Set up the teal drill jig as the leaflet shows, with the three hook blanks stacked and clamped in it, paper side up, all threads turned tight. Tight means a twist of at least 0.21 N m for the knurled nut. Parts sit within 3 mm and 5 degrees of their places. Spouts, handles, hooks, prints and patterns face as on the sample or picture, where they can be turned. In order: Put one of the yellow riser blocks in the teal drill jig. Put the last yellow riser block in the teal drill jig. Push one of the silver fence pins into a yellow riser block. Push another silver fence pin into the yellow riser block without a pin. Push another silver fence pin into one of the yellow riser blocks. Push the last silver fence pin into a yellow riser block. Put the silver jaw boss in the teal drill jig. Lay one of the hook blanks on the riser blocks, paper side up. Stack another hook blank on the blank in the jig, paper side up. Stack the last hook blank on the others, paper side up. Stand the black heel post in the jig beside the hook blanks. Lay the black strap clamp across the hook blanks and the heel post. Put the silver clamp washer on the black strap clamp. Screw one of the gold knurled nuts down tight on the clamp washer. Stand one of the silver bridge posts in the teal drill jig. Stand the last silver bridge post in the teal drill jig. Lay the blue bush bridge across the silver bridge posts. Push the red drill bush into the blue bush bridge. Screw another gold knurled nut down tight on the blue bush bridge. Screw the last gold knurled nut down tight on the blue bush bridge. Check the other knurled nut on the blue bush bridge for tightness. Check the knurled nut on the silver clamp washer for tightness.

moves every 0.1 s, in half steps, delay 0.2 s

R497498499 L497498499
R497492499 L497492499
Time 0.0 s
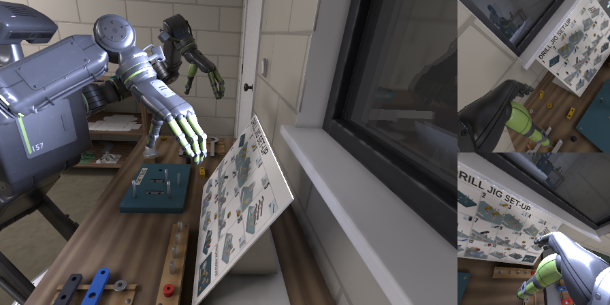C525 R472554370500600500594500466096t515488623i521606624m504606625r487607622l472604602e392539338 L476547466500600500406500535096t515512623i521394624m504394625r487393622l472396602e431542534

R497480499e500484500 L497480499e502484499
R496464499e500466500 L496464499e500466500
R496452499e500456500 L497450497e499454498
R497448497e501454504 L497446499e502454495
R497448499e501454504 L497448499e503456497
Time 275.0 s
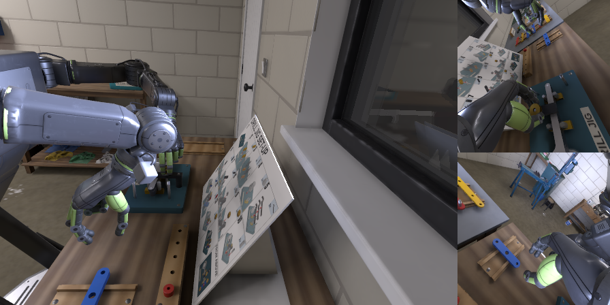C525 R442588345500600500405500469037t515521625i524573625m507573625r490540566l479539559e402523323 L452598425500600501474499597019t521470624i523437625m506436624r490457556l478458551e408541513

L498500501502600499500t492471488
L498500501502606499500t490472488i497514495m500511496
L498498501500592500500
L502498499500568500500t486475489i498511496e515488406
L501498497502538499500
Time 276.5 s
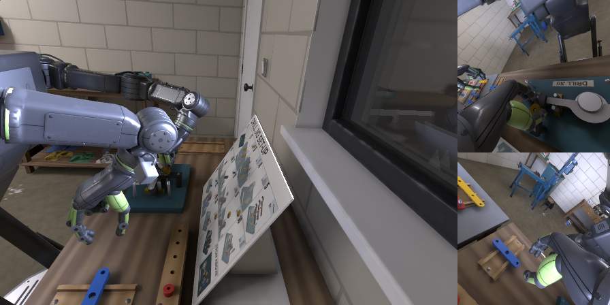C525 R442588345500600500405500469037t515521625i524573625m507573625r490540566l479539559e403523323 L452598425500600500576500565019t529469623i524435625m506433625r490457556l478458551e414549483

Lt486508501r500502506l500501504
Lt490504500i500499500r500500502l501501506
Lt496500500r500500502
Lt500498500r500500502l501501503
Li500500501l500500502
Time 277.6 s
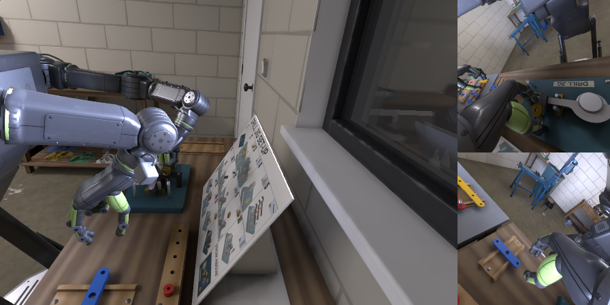C525 R442588345500600500405500469037t515521625i524573625m507573625r490540566l479539559e402523323 L453596425500600500575500566033t514477624i524429626m506430625r491460565l479461560e414548483

L504478556499470498500e492488570
L504488556500464500500
L504492549498462501500
L503496541498462501500
L505496539500464500500
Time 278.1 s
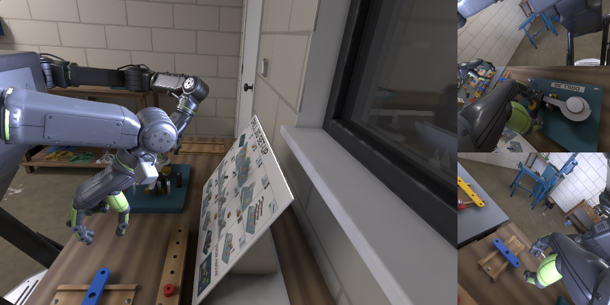C525 R442588345500600500405500469037t515521625i524573625m507573625r490540566l479539559e402523323 L454589436501600501561499579033t514477624i524429626m506430625r491460565l479461560e412545498

L505498539500464500500
L503500541500462500500
L503500546500462500500
L502502550500464500500
L504504562500464500500e469496553
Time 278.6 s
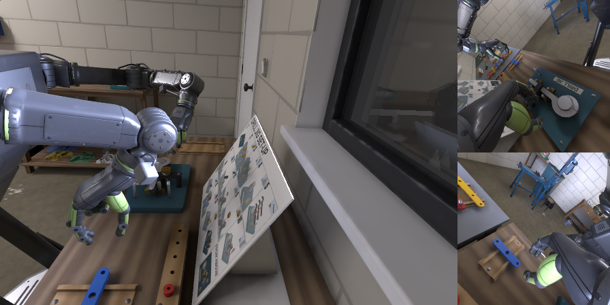C525 R442588345500600500405500469037t515521625i524573625m507573625r490540566l479539559e402523323 L456589447500600500530499595033t514477624i524429626m506430625r491460565l479461560e407546514

L504506573500464500500e462494557
L502508588500468500500
L501512601500472500500
L499514596499482498500
L498514581500492500500
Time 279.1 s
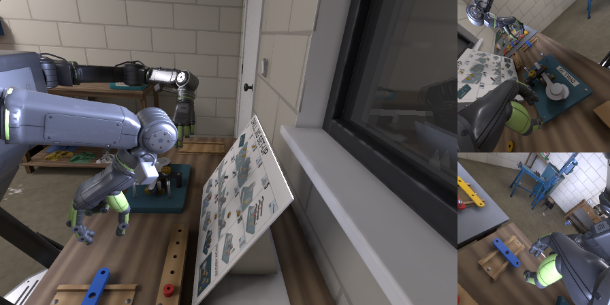C525 R442588345500600500405500469037t515521625i524573625m507573625r490540566l479539559e402523323 L458591465500600501497499600033t514477624i524429626m506430625r491460565l479461560e397546529

L497514552
L498510526
L499504509
hold
hold
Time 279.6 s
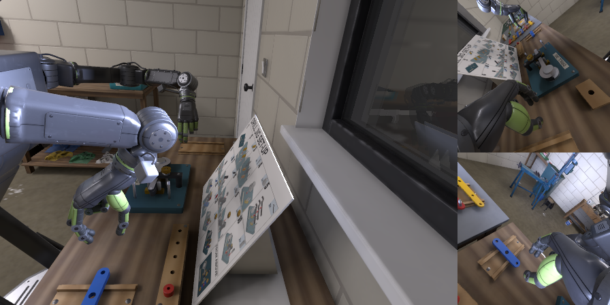C525 R442588345500600500405500469037t515521625i524573625m507573625r490540566l479539559e402523323 L458595483500600500488500599033t514477624i524429626m506430625r491460565l479461560e390548537

hold
hold
L497498499
L497498497
hold
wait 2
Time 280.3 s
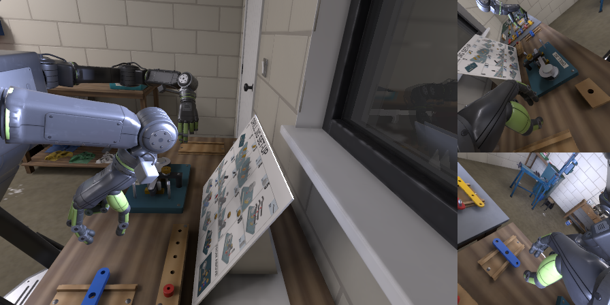C525 R442588345500600500405500469037t515521625i524573625m507573625r490540566l479539559e402523323 L458595483500600500489500599033t514477624i524429626m506430625r491460565l479461560e390548537

B502501496
B509505483
L500500500500498500500 B519511465
L504502501 B528516450
L506504504500500500500 B534518441
B535518440
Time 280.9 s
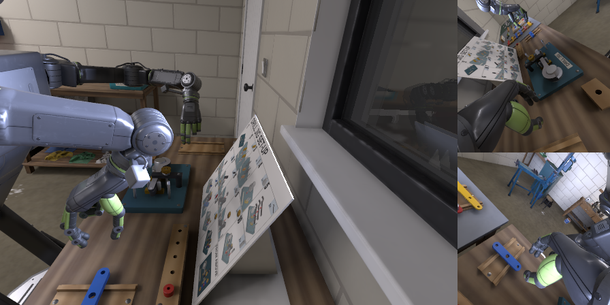C525 R441588341500600501403500474037t515521625i524573625m507573625r490540566l479539559e401523322 L463594478500600500493500600033t514477624i524429626m506430625r491460565l479461560e399548536

L500498500 B530517446
B523513458
B512507476
hold
hold
